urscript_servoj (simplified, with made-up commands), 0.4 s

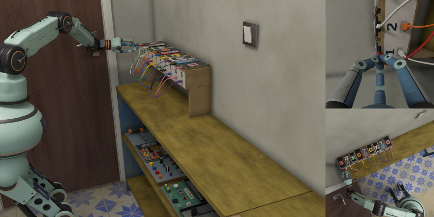R joints -45 65 56 70 -61 157, 686 435 1004, 98 -17 -13, -2 50 -86, 0, tips 0 -5 148, 6 4 148, -7 5 148. Torso joints 277. Base. Camera -34 -1595 1460, 37 85 -37, 91 -41 -5
servoj([-0.7890, 1.1377, 0.9719, 1.2176, -1.0594, 2.7420])
rq_move(255)
set_thumb([0.000, -0.005, 0.148])
set_index([0.006, 0.004, 0.148])
set_middle([-0.007, 0.005, 0.148])
set_torso([0.277])
set_base([0.000, 0.000, 0.0000])

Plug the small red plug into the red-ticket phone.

servoj([-0.7848, 1.1550, 0.9352, 1.2249, -1.0494, 2.7221])
rq_move(231)
set_thumb([0.000, 0.013, 0.139])
set_index([-0.014, -0.008, 0.134])
set_middle([0.014, -0.007, 0.134])
set_base([0.000, 0.000, -0.0001])
